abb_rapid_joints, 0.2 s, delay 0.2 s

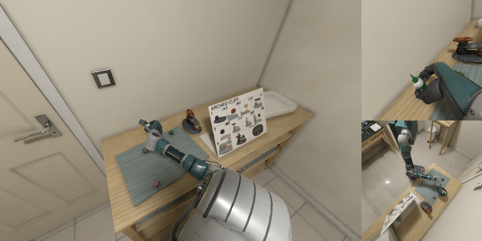R joints 7 32 -1 88 -24 -53 131, 599 -481 79, 84 -9 -54, -7 -100 6, 25, tips 15 27 124, 24 67 125, 7 68 125, -10 41 57, -21 40 52. Torso joints 762. Base. Head -57 41. Camera 98 -75 671, 41 -63 -66, -84 -54 0
MoveAbsJ [6.7,32.4,-1.1,88.1,-24.0,-53.4,130.9], vmax, fine, tool0;
g_MoveTo 25.0;
Set_thumb [15.2,27.5,124.0];
Set_index [23.8,67.0,125.2];
Set_middle [6.8,67.9,125.1];
Set_ring [-9.7,41.0,57.0];
Set_little [-21.4,40.2,52.1];
Set_torso [762.1];
Set_base [0.0,0.0,0.0];
Set_head [-57.3,41.3];

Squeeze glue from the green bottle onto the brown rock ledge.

MoveAbsJ [8.6,47.5,-4.0,90.9,-1.4,-69.2,105.5], vmax, fine, tool0;
g_MoveTo 10.4;
Set_thumb [17.0,42.6,120.0];
Set_index [22.8,59.1,123.2];
Set_middle [6.4,60.2,122.7];
Set_ring [-10.6,42.6,55.6];
Set_little [-21.4,41.2,51.3];
Set_base [0.1,-0.2,0.0];
Set_head [-57.2,41.2];
